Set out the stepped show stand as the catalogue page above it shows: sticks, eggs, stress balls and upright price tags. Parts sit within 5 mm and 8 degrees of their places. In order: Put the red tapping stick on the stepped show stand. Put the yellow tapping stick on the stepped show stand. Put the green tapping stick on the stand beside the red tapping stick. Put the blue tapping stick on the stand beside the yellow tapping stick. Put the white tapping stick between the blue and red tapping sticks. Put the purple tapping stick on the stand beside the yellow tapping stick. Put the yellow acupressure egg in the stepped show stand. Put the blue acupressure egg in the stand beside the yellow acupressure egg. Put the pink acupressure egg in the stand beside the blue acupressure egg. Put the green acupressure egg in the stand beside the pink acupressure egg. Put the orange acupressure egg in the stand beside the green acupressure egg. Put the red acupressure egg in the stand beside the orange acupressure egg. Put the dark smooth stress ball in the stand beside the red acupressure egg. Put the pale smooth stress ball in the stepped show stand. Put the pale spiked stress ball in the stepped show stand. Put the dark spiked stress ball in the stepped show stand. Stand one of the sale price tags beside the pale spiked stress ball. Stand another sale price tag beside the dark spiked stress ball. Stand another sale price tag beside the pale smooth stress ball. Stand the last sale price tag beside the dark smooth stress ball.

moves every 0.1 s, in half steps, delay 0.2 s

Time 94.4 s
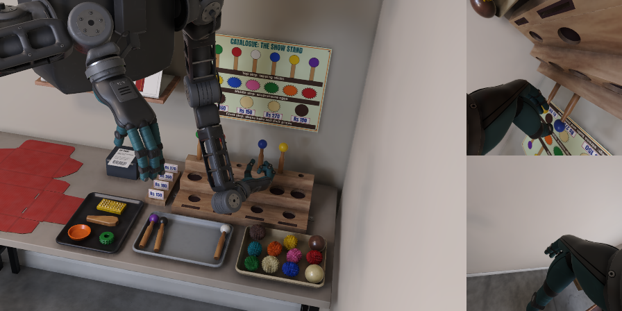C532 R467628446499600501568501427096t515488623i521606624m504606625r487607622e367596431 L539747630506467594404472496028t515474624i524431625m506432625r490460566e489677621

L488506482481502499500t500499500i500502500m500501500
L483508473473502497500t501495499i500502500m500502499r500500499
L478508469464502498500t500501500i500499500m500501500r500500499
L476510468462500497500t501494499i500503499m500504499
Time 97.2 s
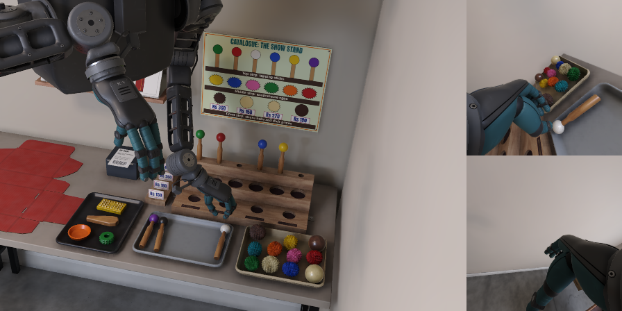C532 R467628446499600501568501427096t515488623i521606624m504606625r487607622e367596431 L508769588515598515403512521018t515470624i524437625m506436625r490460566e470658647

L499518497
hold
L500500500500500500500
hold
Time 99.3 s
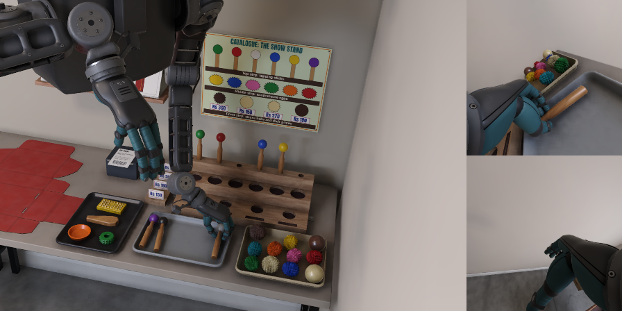C532 R467628446499600501568501427096t515488623i521606624m504606625r487607622e367596431 L508789586516599507403514520018t515470624i524437625m506436625r490460566e473668635

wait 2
Lt500497501i498502500m499503500
hold
Lt500496500
Lt501494499i499502500m499503500
Li499502500
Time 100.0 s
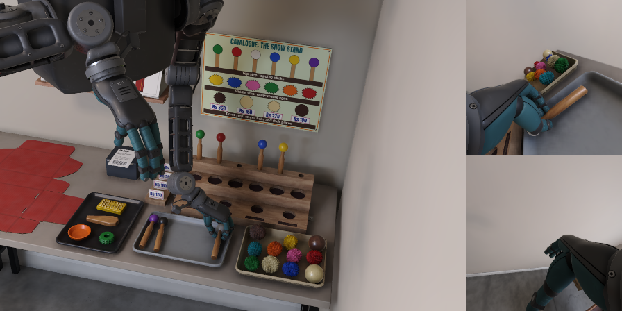C532 R467628446499600501568501427096t515488623i521606624m504606625r487607622e367596431 L508789586516599507403514520013t515467625i522439626m505439625r490460566e473668636

Lt500495499m499503500
Lt500493499i500502500
Lm499503500
Lt500492498i500503500
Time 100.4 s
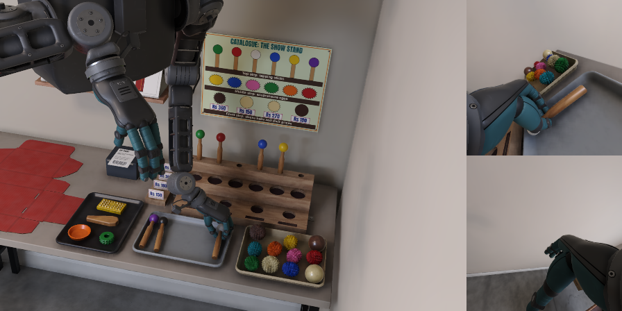C532 R467628446499600501568501427096t515488623i521606624m504606625r487607622e367596431 L508789586516599507403514520010t515464625i521439626m504441626r490460566e473668636

Lt500491497m500503500
Lt499492498
Lm501504499
hold
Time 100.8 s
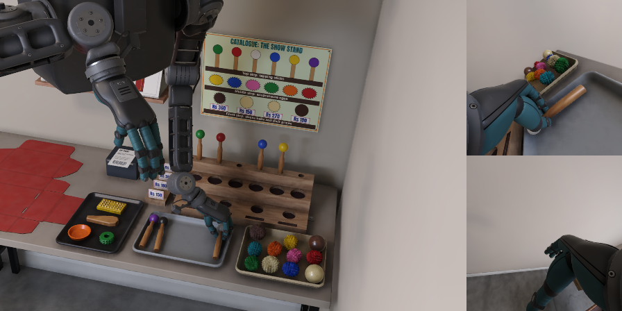C532 R467628446499600500568501427096t515488623i521606624m504606625r487607622e367596431 L508789586516599507403514520008t515462625i522438627m503440627r490460566e473668636

L500494500
L498482499
L497472501
L497468501
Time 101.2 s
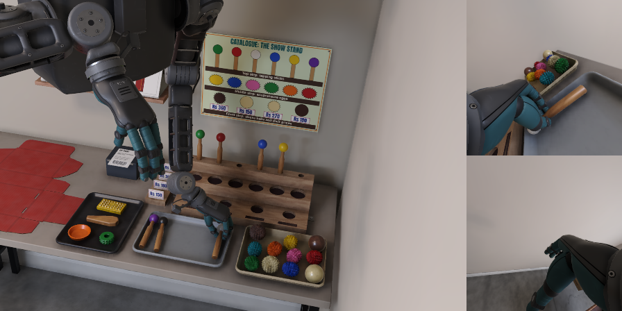C532 R467628446499600500568501427096t515488623i521606624m504606625r487607622e367596431 L508788586516599507403514520008t515462625i521438627m504440627r490460566e472668636

L500474500
L500486500
hold
hold
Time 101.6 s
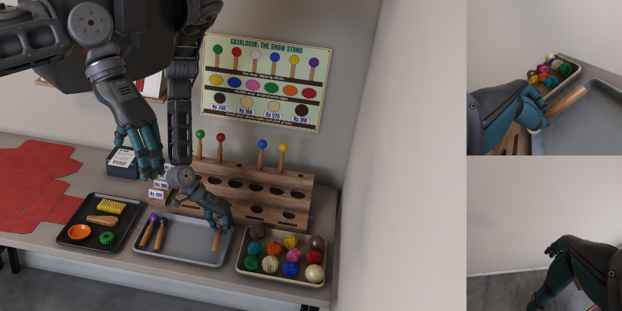C532 R467628446499600501568501427096t515488623i521606624m504606625r487607622e366596431 L508782586516599507403514520008t515462625i521438627m504440627r490460566e471665640

L499488502
L500474506503500499500
L502458520514500497500e499476528
L506450533524502495500e496474529
L511450546533502494500
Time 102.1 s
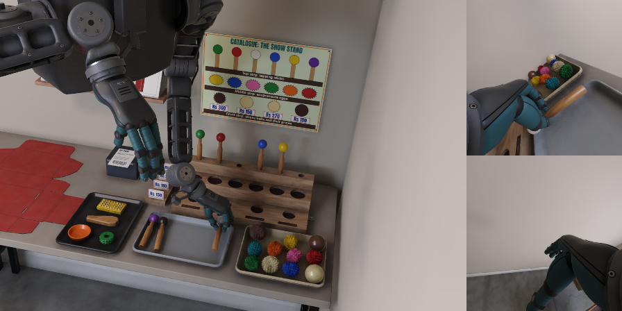C532 R467628446499600501568501427096t515488623i521606624m504606625r487607622e366596431 L508779587516598509403514521008t515462625i521438627m504440627r490460566e471662643

L512458555536502491500
L513462556538502492500
L513464557541502491500
L513464557541500491500
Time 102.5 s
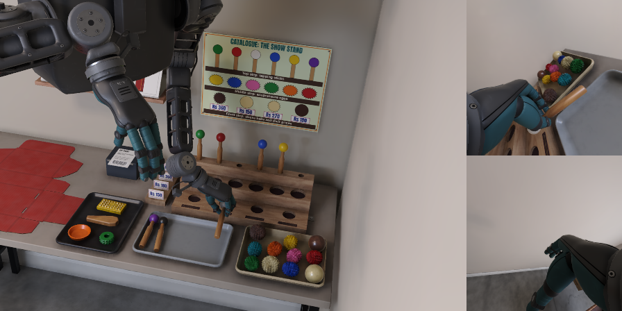C532 R467628446499600501568501427096t515488623i521606624m504606625r487607622e366596431 L510770596520594527404513524008t515462625i521438627m504440627r490460566e469658647

L511466557541500491500
L513464557540502493500
L513464557540502493500
L514464558539502490500
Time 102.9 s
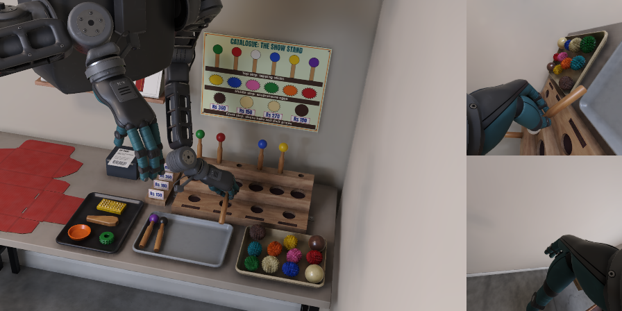C532 R467628446499600501568501427096t515488623i521606624m504606625r487607622e366596431 L513761610526580554405511529008t515462625i521438627m504440627r490460566e467655649

L513466557539502490500
L512466559541502491500
L514466560541500491500
L513466557541500491500e507498505
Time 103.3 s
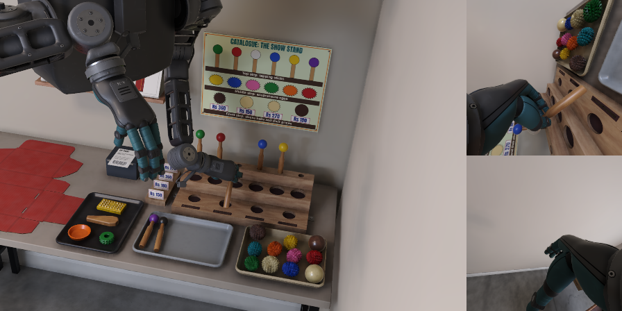C532 R467628446499600501568501427096t515488623i521606624m504606625r487607622e366596431 L515754621531563571406508533008t515462625i521438627m504440627r490460566e467654650

L513466557541502491500e510496507
L514468560540502493500
L513468562540500493500
L514468560541500491500
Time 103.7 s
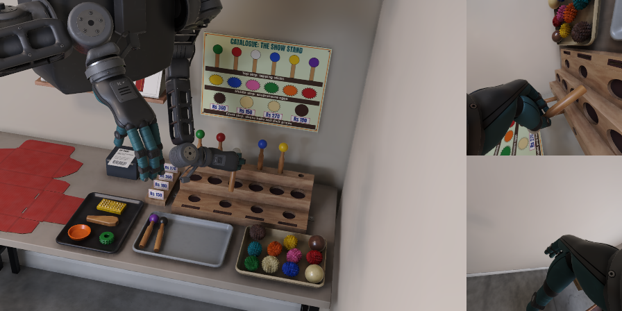C532 R467628446499600501568501427096t515488623i521606624m504606625r487607622e366596431 L518746633535539585407504536008t515462625i521438627m504440627r490460566e468653652

L514468560539502490500
L513476557536502491500
L510486552533502494500
L507504534523500497500
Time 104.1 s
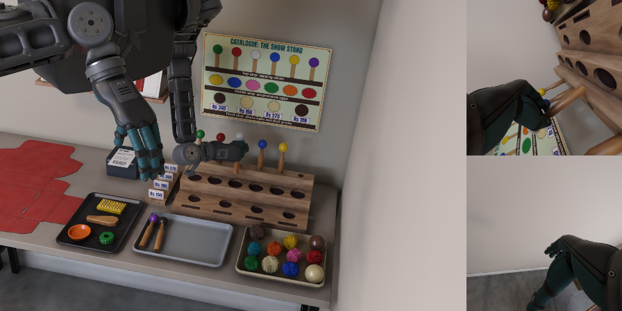C532 R467628446499600501568501427096t515488623i521606624m504606625r487607622e367596431 L521739646537512592407500537008t515462625i521438627m504440627r490460566e469652652

L506516518512500498500
L502516505
hold
L500502500500500500500
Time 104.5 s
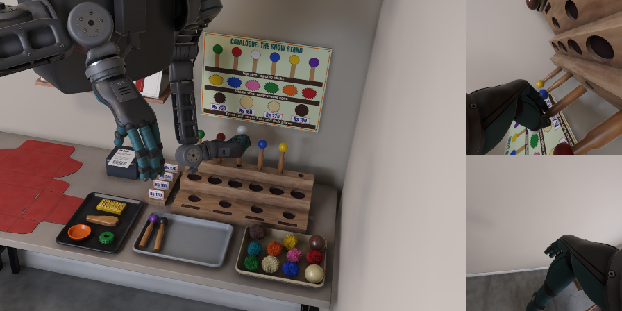C532 R467628446499600500568501427096t515488623i521606624m504606625r487607622e366596431 L523738653538495592407496538008t515462625i521438627m504440627r490460566e470655650

hold
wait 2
L499506502
L499512502
L499514502
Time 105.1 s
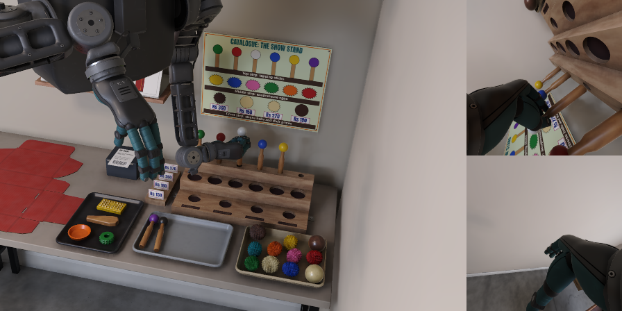C532 R467628446499600500568501427096t515488623i521606624m504606625r487607622e366596431 L523739653538495592407496538008t515462625i521438627m504440627r490460566e470655650

L502512501
hold
hold
hold
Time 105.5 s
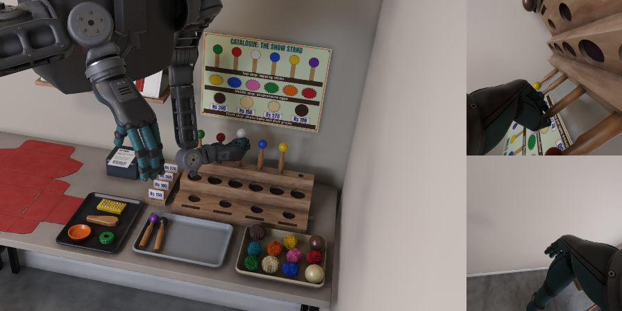C532 R467628446499600501568501427096t515488623i521606624m504606625r487607622e366596431 L523741654538495592407496538008t515462625i521438627m504440627r490460566e470657648

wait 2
L500508500
L499514502
L500522500
L500524500
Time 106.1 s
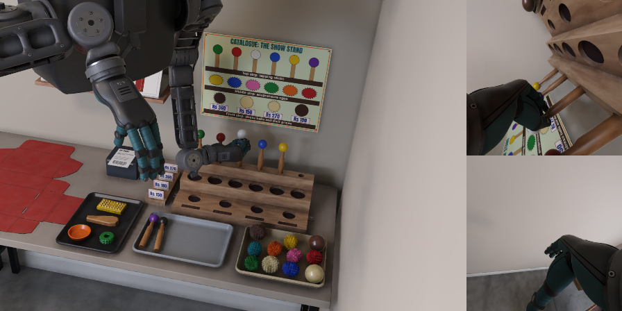C532 R467628446499600501568501427096t515488623i521606624m504606625r487607622e367596431 L523742654538495592407496538008t515462625i521438627m504440627r490460566e470657648

L501524498
L498518499
L500510500
hold
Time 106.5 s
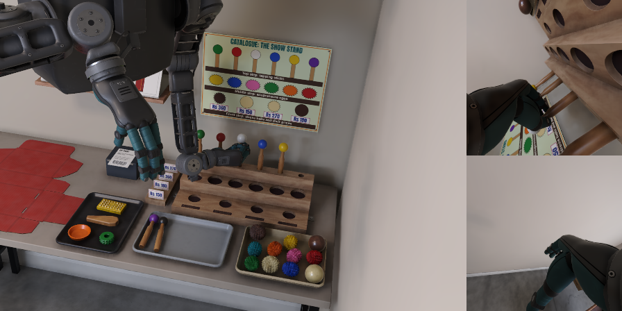C532 R467628446499600500568501427096t515488623i521606624m504606625r487607622e367596431 L523747654538495592407496538008t515462625i521438627m504440627r490460566e471661644

L500500500
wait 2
Lt499500499i500502499m500502499
Lt500499500i500501500m500501500
Lt500502500i500497500m500498500
